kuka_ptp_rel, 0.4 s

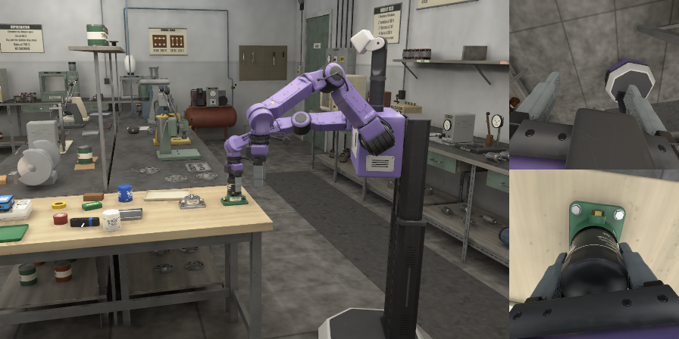R joints 92 4 42 31 -23 -82 3, 672 -169 77, 0 0 -100, -62 79 0, 69. L joints 145 -1 -41 90 47 -76 -24, 483 474 292, 0 0 -100, 0 -100 0, 94. Torso joints 781. Base. Camera 330 1997 698, 11 -97 -24, -99 -11 0

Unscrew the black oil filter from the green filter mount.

R: PTP_REL {A1 -2.28, A2 1.52, A3 8.89, A4 -0.36, A5 -8.46, A6 -2.09, A7 -49.17}
R: GRIP(59.1)
L: PTP_REL {A1 -0.13, A2 -0.03, A3 0.06, A4 0.35, A5 -0.02, A6 0.56, A7 -0.34}
SET_torso({t1 3.1})
